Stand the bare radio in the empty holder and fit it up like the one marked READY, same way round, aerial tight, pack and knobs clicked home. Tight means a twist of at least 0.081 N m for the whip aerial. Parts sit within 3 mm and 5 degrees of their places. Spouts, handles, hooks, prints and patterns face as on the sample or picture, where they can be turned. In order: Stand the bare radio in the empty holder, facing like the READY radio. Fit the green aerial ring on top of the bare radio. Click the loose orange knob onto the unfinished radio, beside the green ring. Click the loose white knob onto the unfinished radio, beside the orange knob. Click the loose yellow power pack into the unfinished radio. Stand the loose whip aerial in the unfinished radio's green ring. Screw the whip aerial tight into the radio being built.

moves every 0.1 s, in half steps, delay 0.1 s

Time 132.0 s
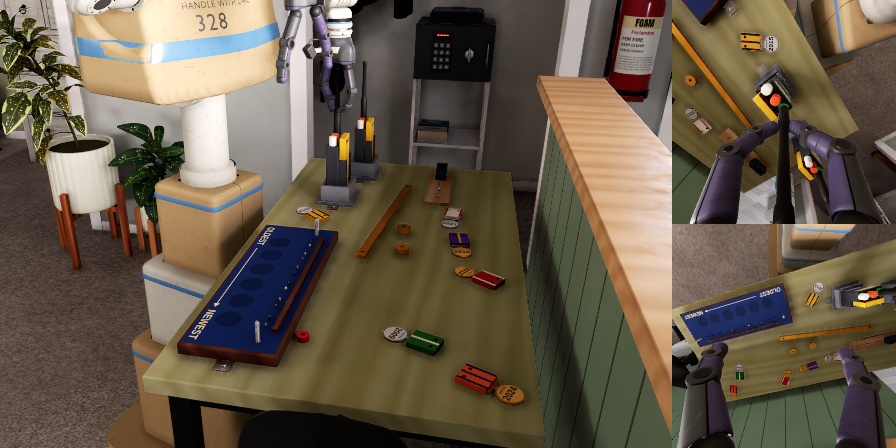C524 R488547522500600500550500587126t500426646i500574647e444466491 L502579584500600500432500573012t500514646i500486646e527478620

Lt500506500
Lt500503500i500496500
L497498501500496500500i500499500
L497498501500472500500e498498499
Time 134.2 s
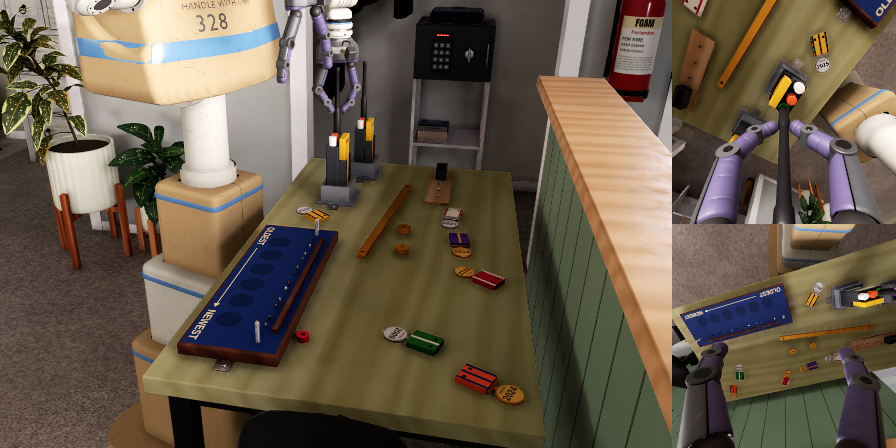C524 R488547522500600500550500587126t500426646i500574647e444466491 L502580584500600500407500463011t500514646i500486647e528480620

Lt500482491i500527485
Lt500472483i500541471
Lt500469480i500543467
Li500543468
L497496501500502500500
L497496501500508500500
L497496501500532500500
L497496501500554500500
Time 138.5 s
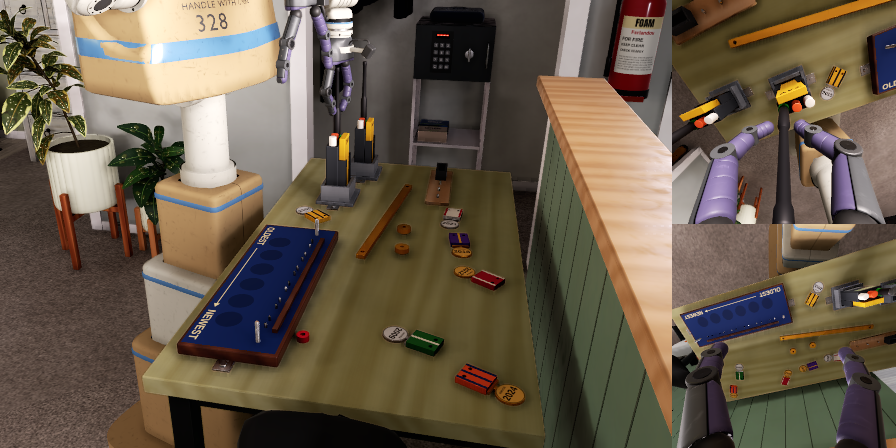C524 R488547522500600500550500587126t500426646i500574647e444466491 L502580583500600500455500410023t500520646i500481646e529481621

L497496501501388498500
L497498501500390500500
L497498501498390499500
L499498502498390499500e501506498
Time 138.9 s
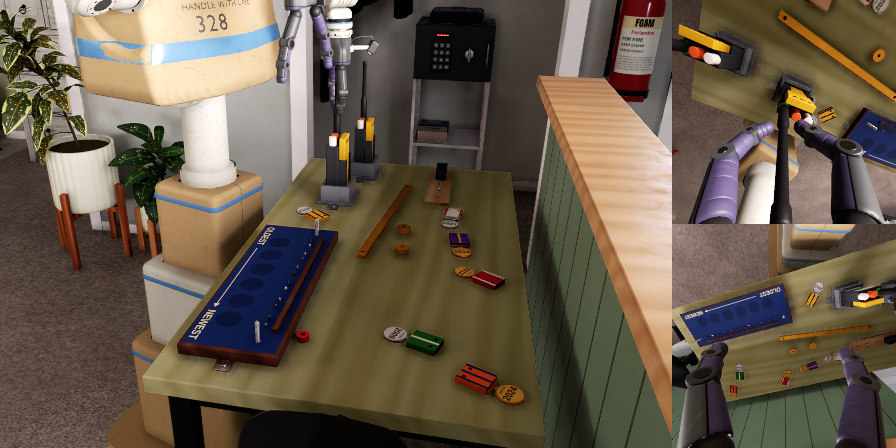C524 R488547522500600500550500587126t500426646i500574647e443467491 L502580583500600500532500405023t500520646i500481646e529482621

L496498502500390500500
L496498502500390500500
L497498501500390500500
L499498502500390500500e502502501
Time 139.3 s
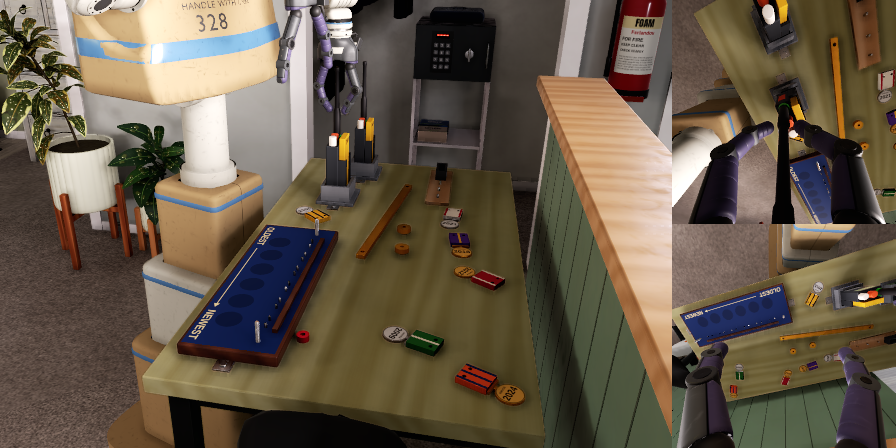C524 R488547522500600500550500587126t500426646i500574647e444466491 L502580584500600500589500455023t500520646i500481646e530484621

L499498502500390500500
L497496501500390500500
L497496501500392500500
L497498501500392500500
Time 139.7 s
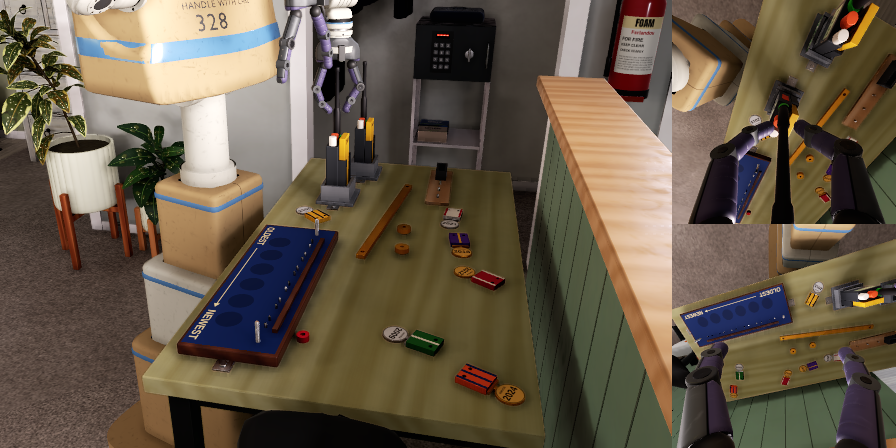C524 R488547522500600500550500587126t500426646i500574647e444466491 L502579583500600500595500532023t500520646i500481646e531484621

L497498501500392500500e500504500
L497498501500390500500
L497498501500390500500
L498498503500392500500
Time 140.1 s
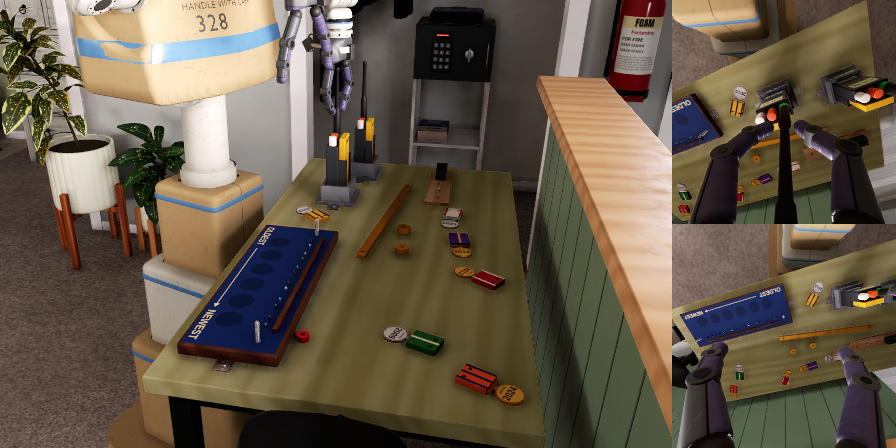C524 R488547522500600500550500587126t500426646i500574647e444466491 L502579583500600500545500589023t500520646i500481646e531486621

L499498502499390497500
L497498501501392498500e501502498
L497498501500416500500
L497496501500454500500
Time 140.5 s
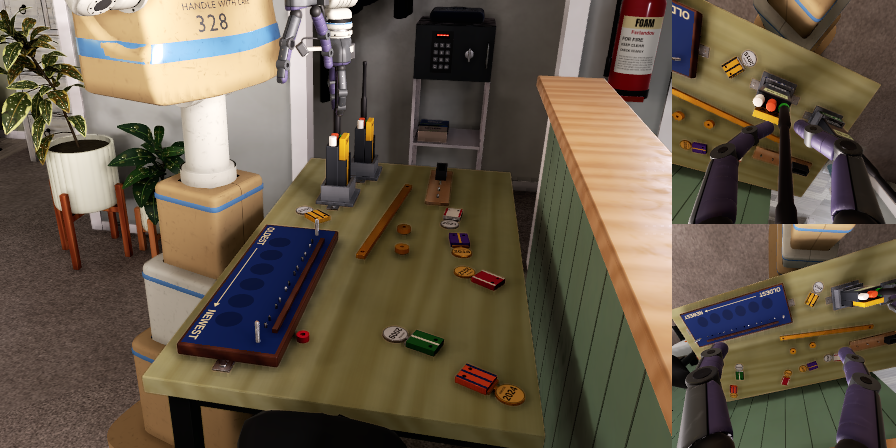C524 R488547522500600500550500587126t500426646i500574647e444466491 L502580583500600501470499595023t500520646i500481646e532487621

hold
hold
hold
Lt500495500i500505500
L496498502
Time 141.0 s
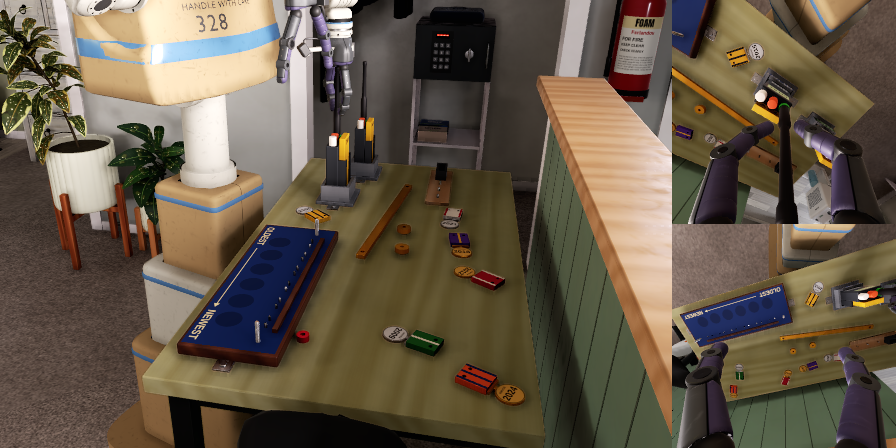C524 R488547522500600500550500587126t500426646i500574647e444466491 L502579583500600501460499592022t500520646i500481646e532487621

Lt500495500
Lt500495500i500505500
Lt500495500i500505500
Lt500501500i500505500
Lt500488494i500517492
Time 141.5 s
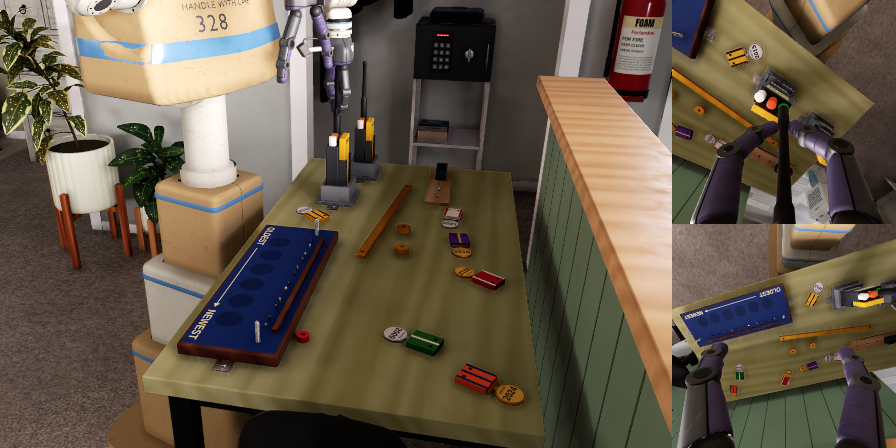C524 R488547522500600500550500587126t500426646i500574647e444466491 L502579584500600501460499592011t500513647i500486647e532487621

Lt500475486i500534479
Lt500466478i500543466
Lt500468479i500542468
Lt500468480i500542468
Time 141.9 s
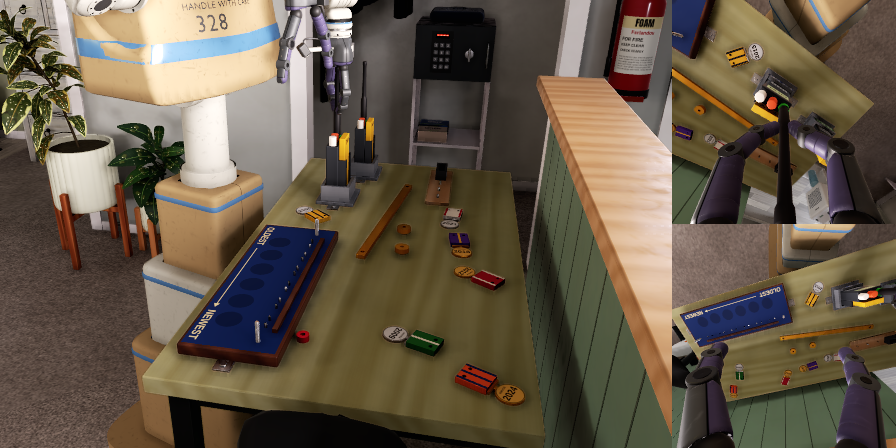C524 R488547522500600500550500587126t500426646i500574647e444467491 L502579584500600501460499592006t500511645i500489646e532487621

L497498501500502500500
L497496501500518500500
L497496501500544500500
L497498501500570500500
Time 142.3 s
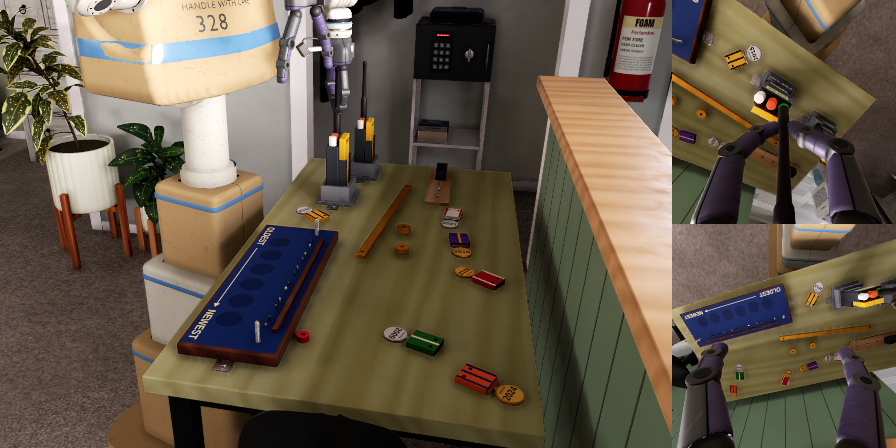C524 R488547522500600500550500587126t500426646i500574647e444466491 L502579584500600501468499595006t500511645i500489646e532487621

L498498503500588500500
L498498503500598500500e499492502
L497498501500600500500
L497498501500580500500
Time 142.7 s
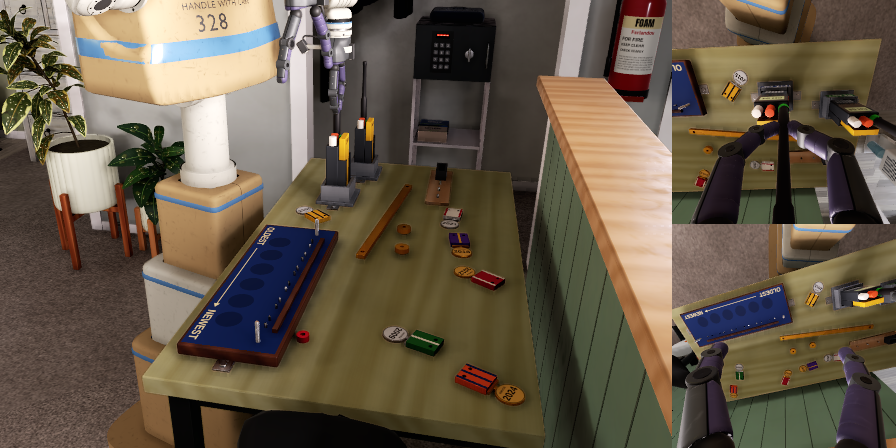C524 R488547522500600500550500587126t500426646i500574647e444466491 L502579584500600500531500595006t500511645i500489646e531486621

L497498501500542500500
hold
hold
L497498501500540500500
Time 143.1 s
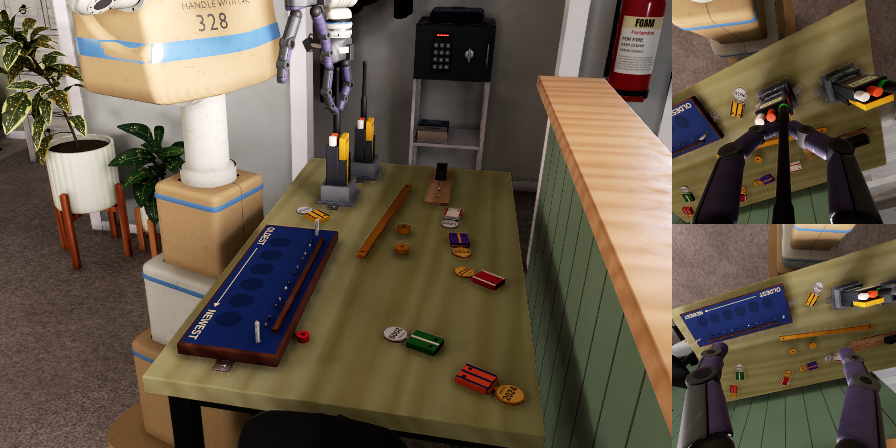C524 R488547522500600500550500587126t500426646i500574647e444466491 L502580584500600500555500583006t500511645i500489646e531486621

L497498501500580500500
L497498501500598500500e496492500
L497498501500592500500
L497498501500560500500
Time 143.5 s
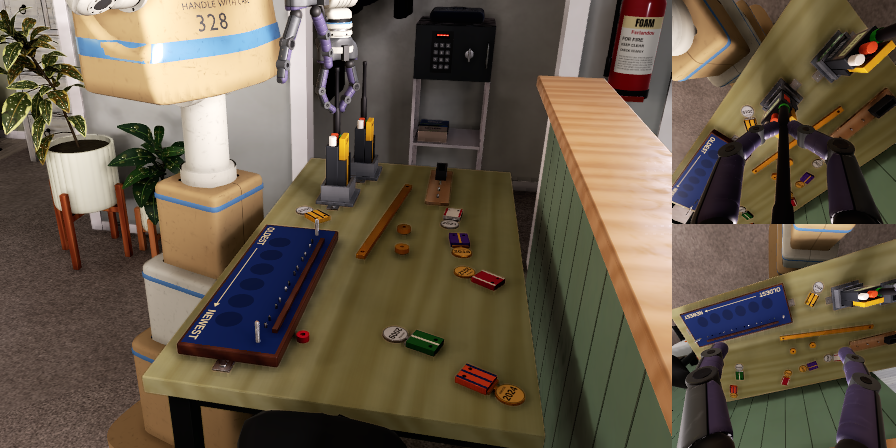C524 R488547522500600500550500587126t500426646i500574647e444466491 L502580584500600500590500543006t500511645i500489646e531485621

L497498501500524500500
hold
hold
L497498501501540498500
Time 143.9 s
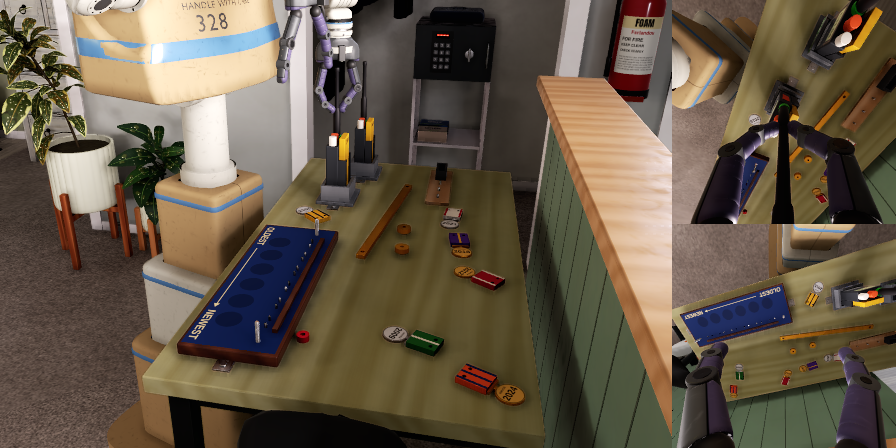C524 R488547522500600500550500587126t500426646i500574647e444466491 L502580584500600500597500526006t500511645i500489646e531485621

L497498501501580498500
L497498501500598500500
L497498501500594500500
L497498501500560500500
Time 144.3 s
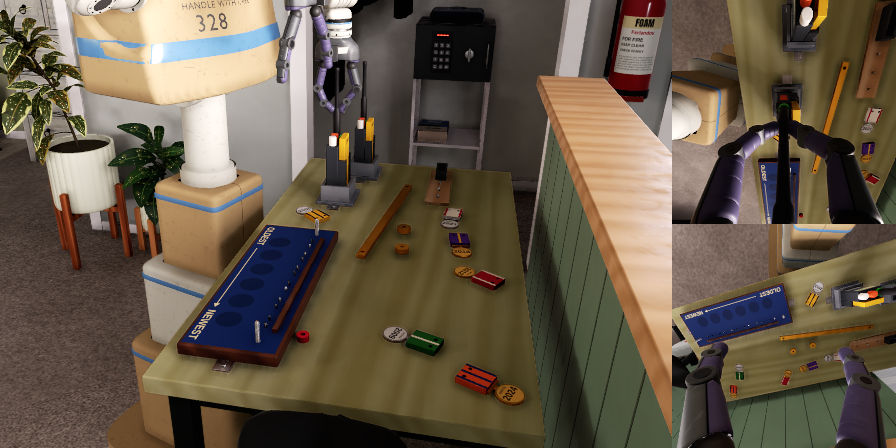C524 R488547522500600500550500587126t500426646i500574647e444466491 L502580584500600500596500473006t500511645i500489646e530484621

Le497494501
hold
hold
L496498502500540500500
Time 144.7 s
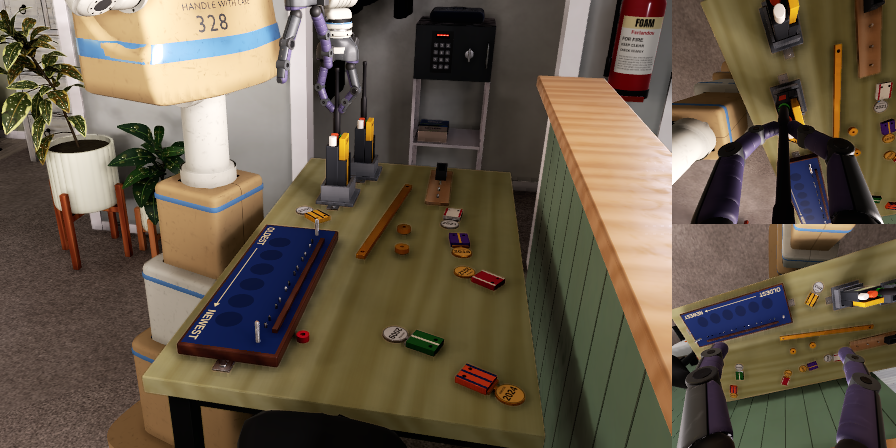C524 R488547522500600500550500587126t500426646i500574647e444467491 L502580584500600500590500456006t500511645i500489646e530483621

L497498501500580500500
L497498501500598500500
L497498501500594500500
L496498502500562500500
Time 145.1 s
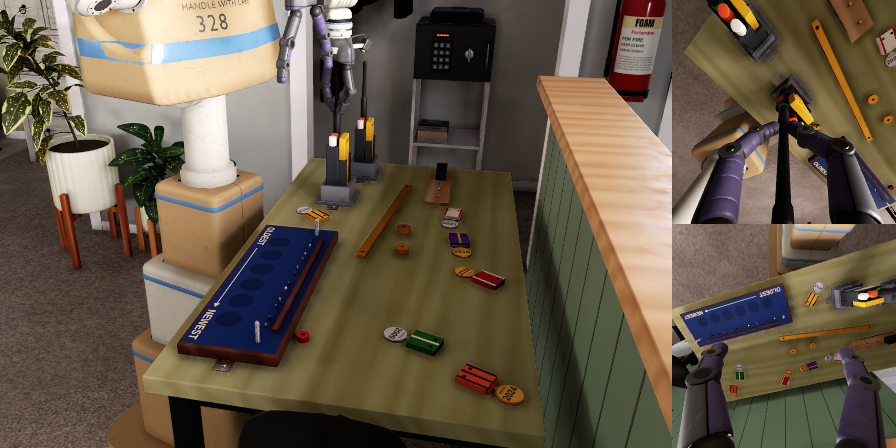C524 R488547522500600500550500587126t500426646i500574647e444466491 L502580584500600500555500416006t500511645i500489646e530483621

hold
L499498502500504500500
hold
hold
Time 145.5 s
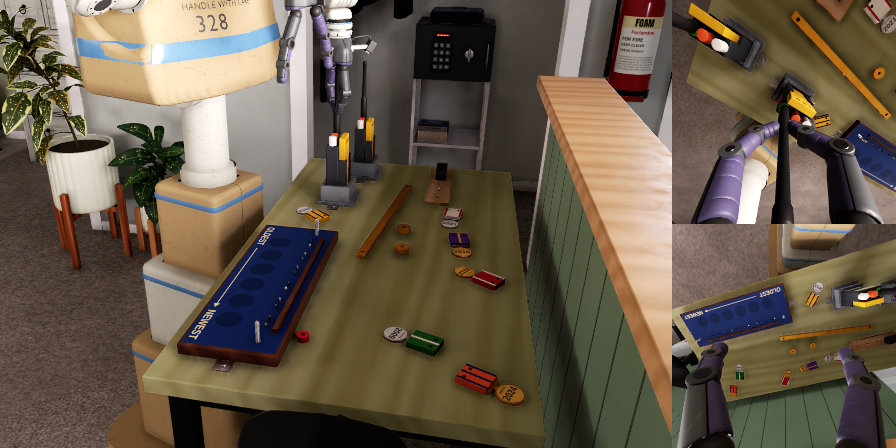C524 R488547522500600500550500587126t500426646i500574647e444466491 L502580584500600500538500408006t500511645i500489646e530483621

L496498502500538500500e497492498
L497498501500580500500
L499498502500600500500
L499498502500594500500
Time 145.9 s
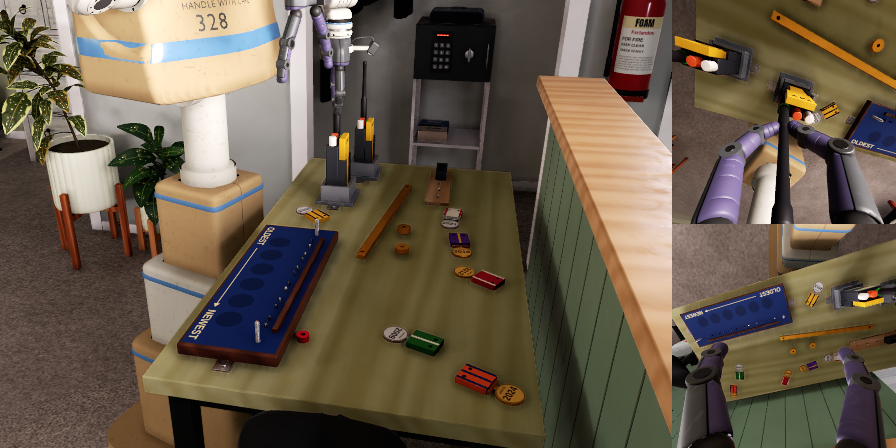C524 R488547522500600500550500587126t500426646i500574647e444466491 L502580584500600501504501400006t500511645i500489646e529482620

L496498502500562500500
L497498501498526499500
hold
L499498502500500500500
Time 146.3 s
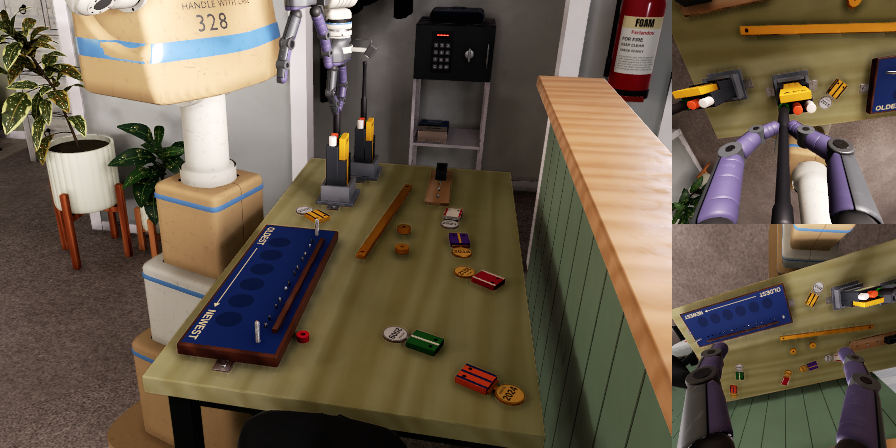C524 R488547522500600500550500587126t500426646i500574647e444466491 L502580584500600500468500405006t500511645i500489646e529482620

Lt500470481i500543467
hold
L496498502500506500500
L496498502500540500500
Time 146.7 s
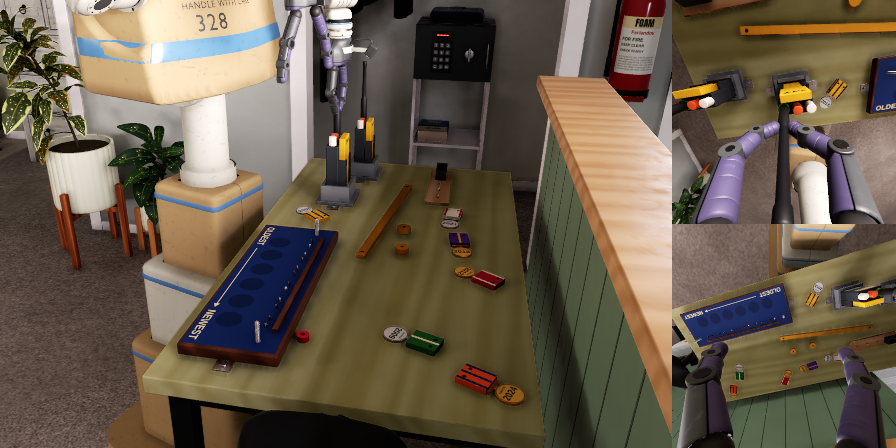C524 R488547522500600500550500587126t500426646i500574647e444466491 L502580584500600500468500405006t500511645i500489646e529482620

L497498501500576500500e496494500
L499498502500596500500
L499498502500592500500
L497498501500560500500
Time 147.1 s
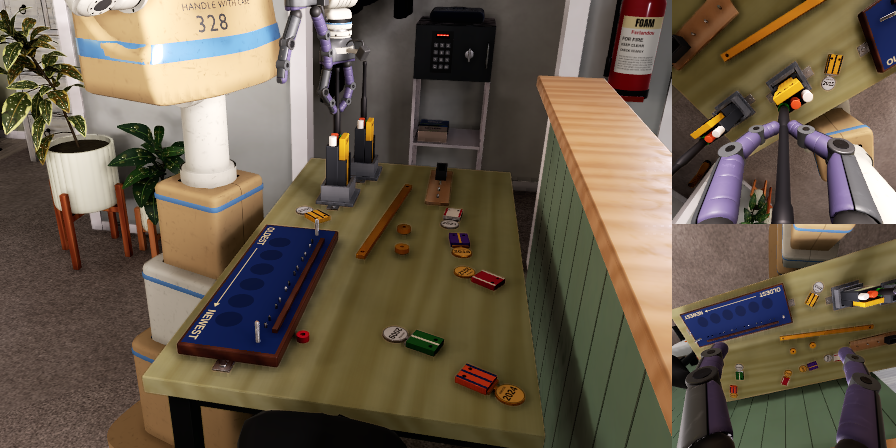C524 R488547522500600500550500587126t500426646i500574647e444467491 L502580584500600500424500434006t500511645i500489646e529481620

L497498501500524500500
hold
hold
L499498502500540500500
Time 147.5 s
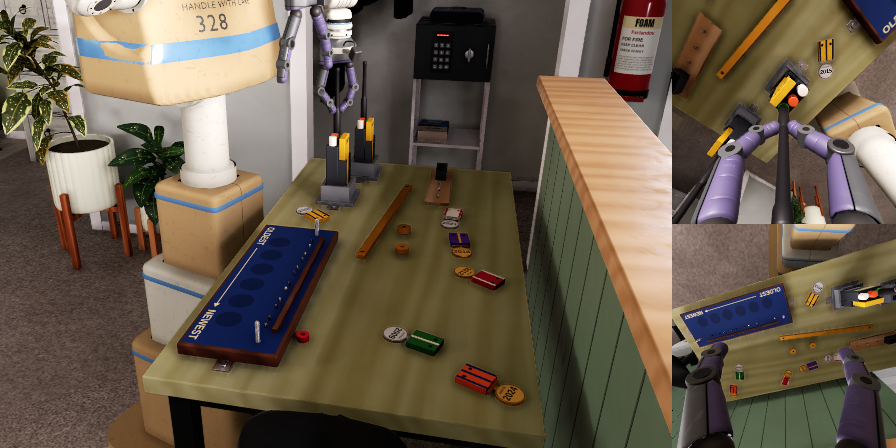C524 R488547522500600500550500587126t500426646i500574647e444466491 L502580584500600501414500449006t500511645i500489646e528481620

L499498502500580500500
L497498501500600500500e497494498
L496498502500596500500
L496498502500562500500
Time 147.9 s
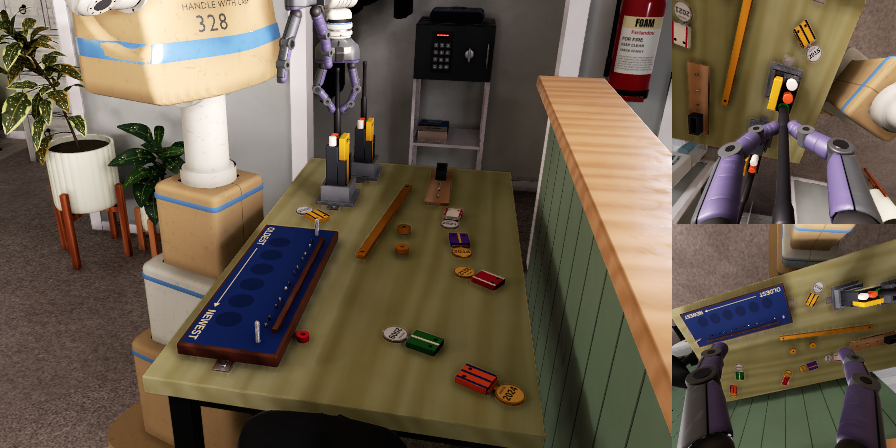C524 R488547522500600500550500587126t500426646i500574647e444466491 L502580584500600501400500500006t500511645i500489646e528480620

L496498502500526500500
hold
hold
L496498502500546500500
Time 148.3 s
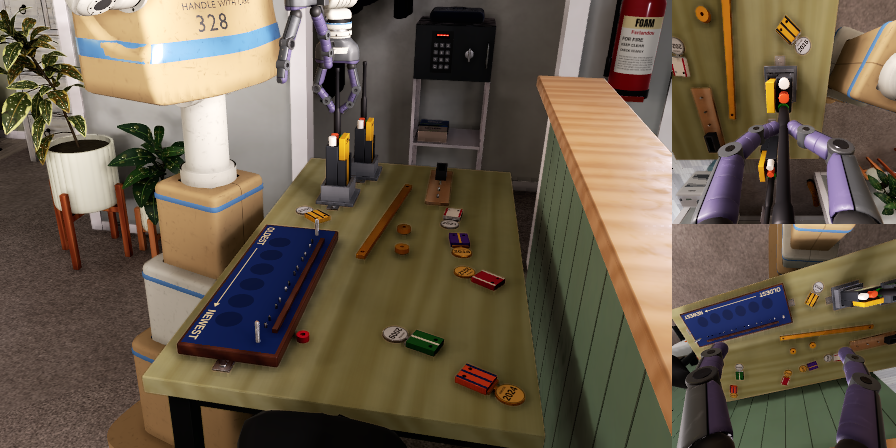C524 R488547522500600500550500587126t500426646i500574647e444466491 L502580584501600500402500519006t500511645i500489646e528479620

L496498502500586500500e497494501
L497498501500570500500
L497500501500530500500
hold
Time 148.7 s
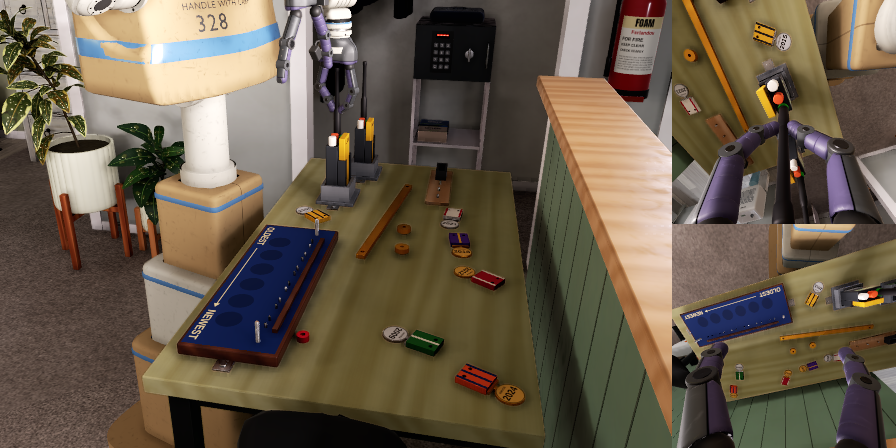C524 R488547522500600500550500587126t500426646i500574647e444466491 L502580584501600500417500556005t500511645i500489645e527478620

hold
L497500501500526500500
L497500501500546500500
L497500501500538500500
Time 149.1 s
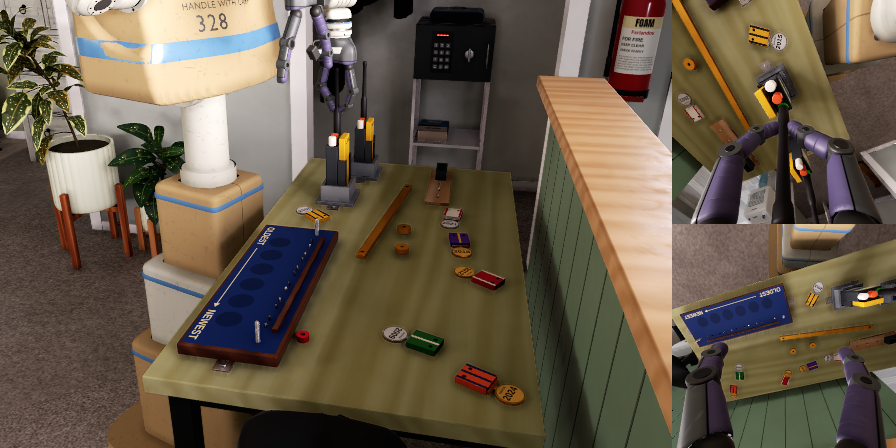C524 R488547522500600500550500587126t500426646i500574647e444466491 L502580584501600500424500565005t500510644i500489645e527478620

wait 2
Lt500472483
Lt500478488i500535477
Lt500492497i500513495
Lt500501500i500499500
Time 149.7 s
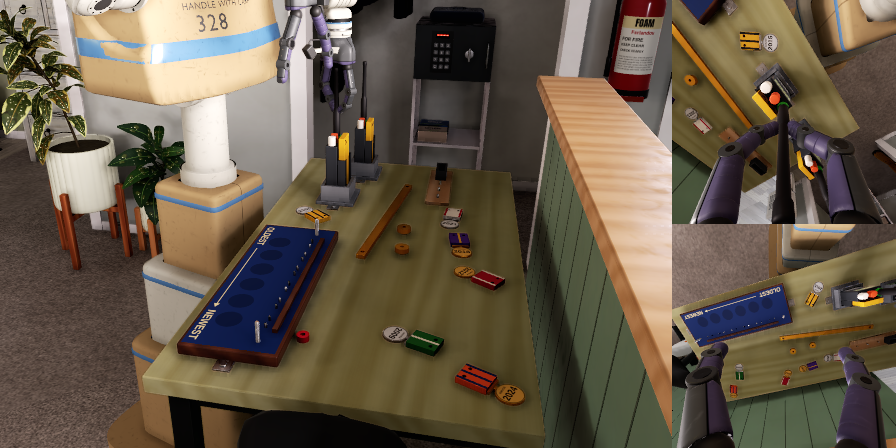C524 R488547522500600500550500587126t500426646i500574647e444466491 L502579584501600500433500574005t500510644i500489645e527478620

Lt500503500i500497500
Lt500505500i500496500
Lt500510501i500491500
Lt500510501i500491500
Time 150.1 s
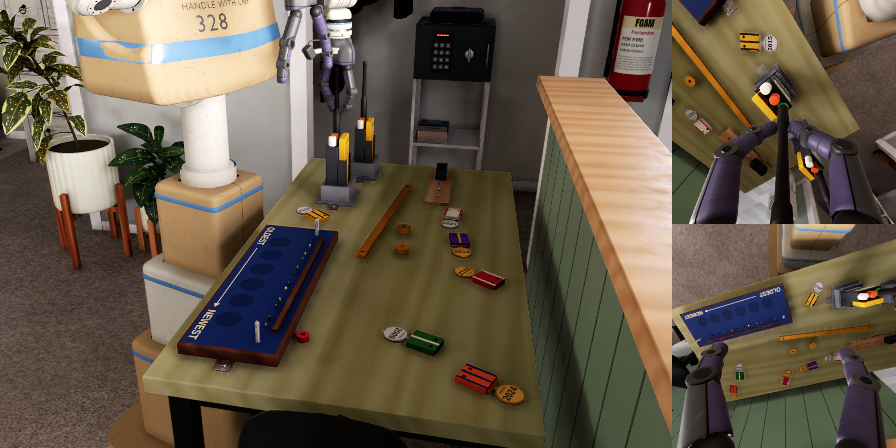C524 R488547522500600500550500587126t500426646i500574647e444466491 L502580584501600500433500574014t500515645i500485646e527478620

Lt500506501
L496494500i500498501
L490484493
L481472485
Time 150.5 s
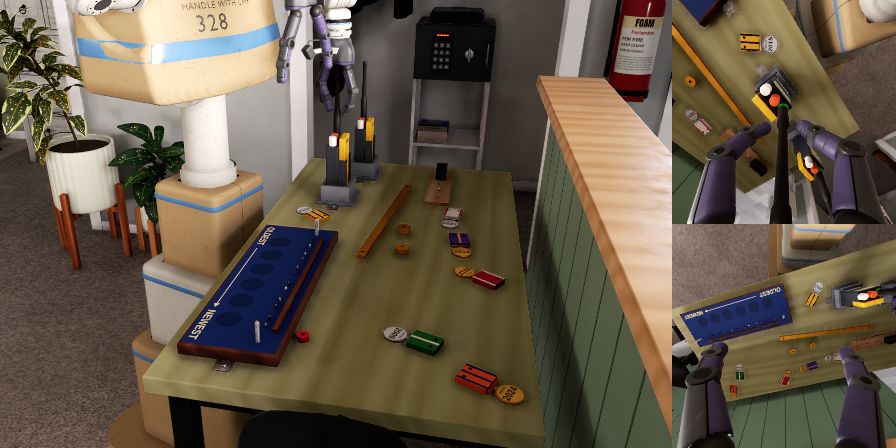C524 R488547522500600500550500587126t500426646i500574647e444466491 L502579584501600500433500574029t500523646i500477646e527478620

L467454474
L458440466
L452432460
L452430457
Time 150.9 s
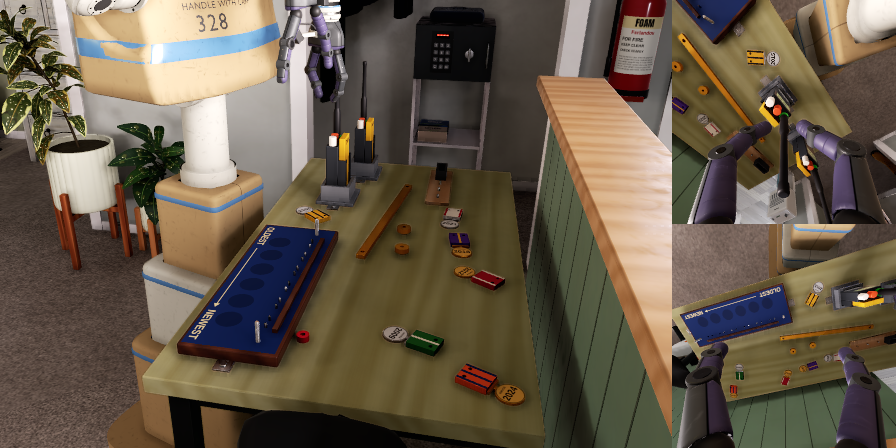C524 R488547522500600500550500587126t500426646i500574647e444466491 L495570578501600500432501574028t500523646i500478647e522473617

L449428457e452458483
L454434461e453462484
L463448469
L474462478
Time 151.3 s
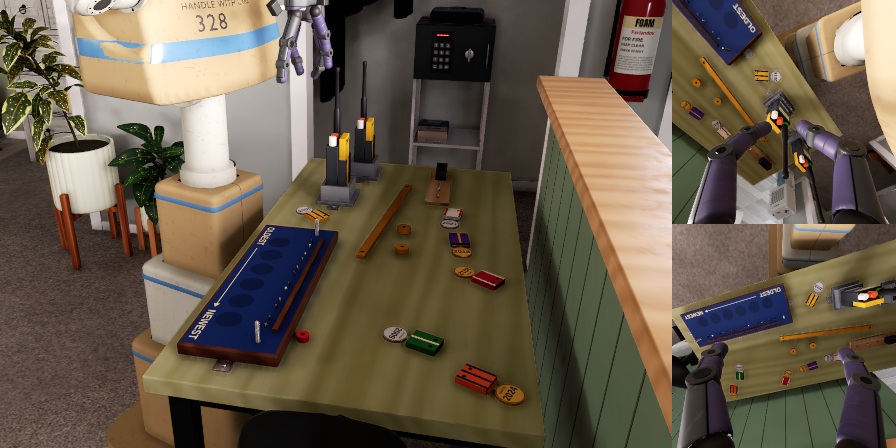C524 R488547522500600500550500587126t500426646i500574647e444466491 L486556569501600500432501574028t500523646i500478647e512464613

L485478490
hold
hold
hold
hold
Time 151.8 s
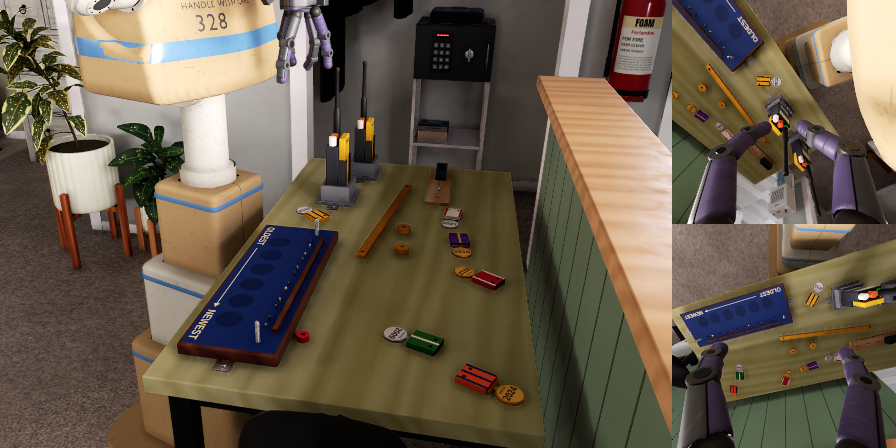C524 R488547522500600500550500587126t500426646i500574647e444466491 L483552567501600500432500574028t500523646i500478647e508462612

hold
L501500503
hold
hold
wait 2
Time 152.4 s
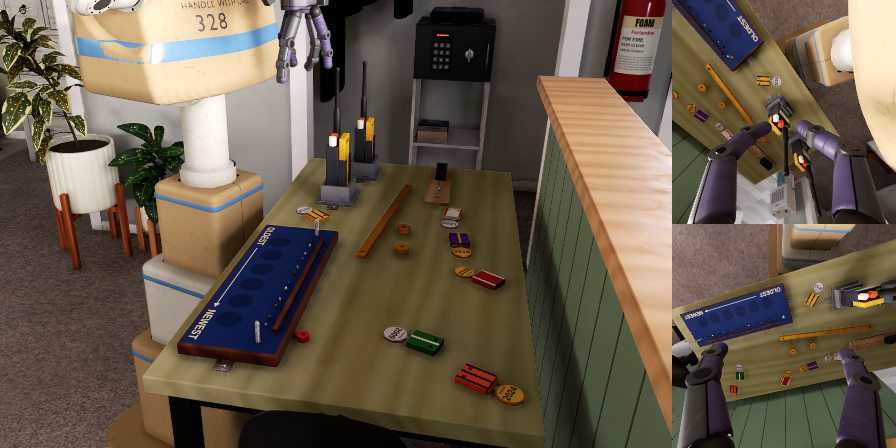C524 R488547522500600500550500587126t500426646i500574647e444466491 L484553567501600500432500574028t500523646i500478647e509462612

hold
hold
hold
hold
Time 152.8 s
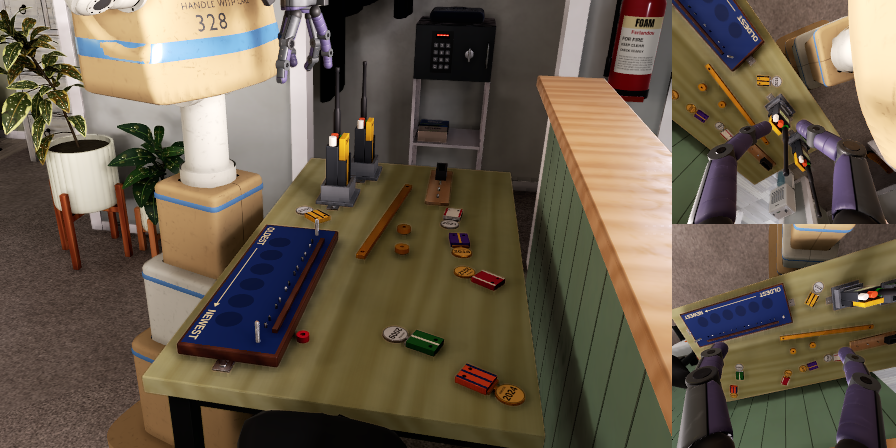C524 R488547522500600500550500587126t500426646i500574647e444466491 L484553567501600500432500574028t500523646i500478647e509462612

hold
hold
hold
hold
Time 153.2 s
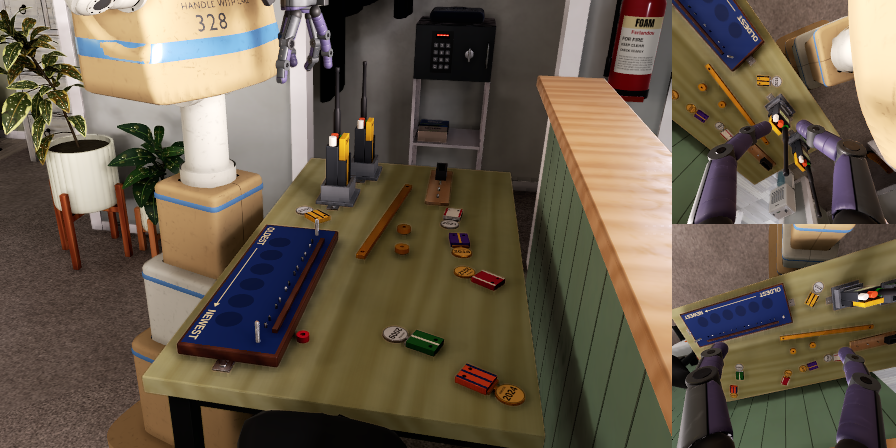C524 R488547522500600500550500587126t500426646i500574647e444466491 L484553567501600500432500574028t500523646i500478647e509462612

done
